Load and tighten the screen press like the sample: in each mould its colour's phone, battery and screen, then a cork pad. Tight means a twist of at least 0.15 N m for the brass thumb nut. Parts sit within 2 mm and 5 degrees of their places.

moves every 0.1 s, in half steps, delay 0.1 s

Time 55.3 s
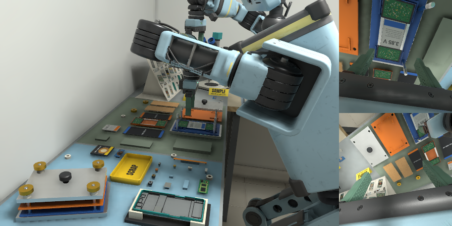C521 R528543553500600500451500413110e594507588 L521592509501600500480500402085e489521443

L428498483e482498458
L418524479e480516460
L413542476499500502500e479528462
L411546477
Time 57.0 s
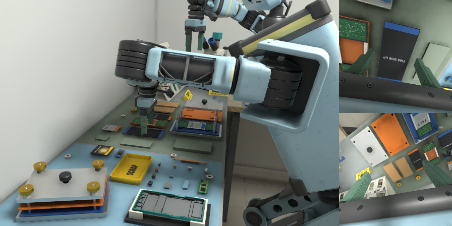C521 R528543553500600500451500413110e594507588 L482610499500600501479501402085e480533425

hold
L500502500
L500500500500500500480
hold
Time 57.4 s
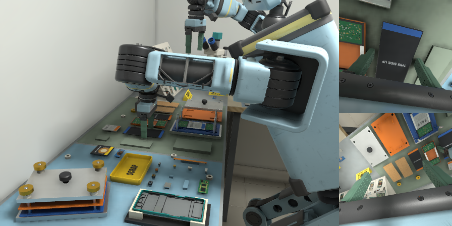C521 R528543553500600500451500413110e594507588 L482613499500600501479501402085e480535426

hold
hold
hold
hold
L498462499e501472498
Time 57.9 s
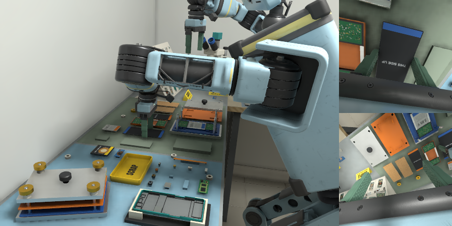C521 R528543553500600500451500413110e594507588 L482613499500600501479500402070e480535426

L500424500
L504404501
L508408501
L527428507
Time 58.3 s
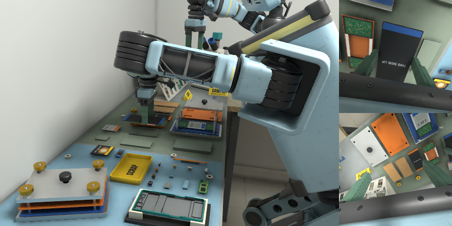C521 R528543553500600500451500413110e594507588 L482597499500600501479501402070e480527424

L551454511
L577478515
L596492521e515478537
L604500522
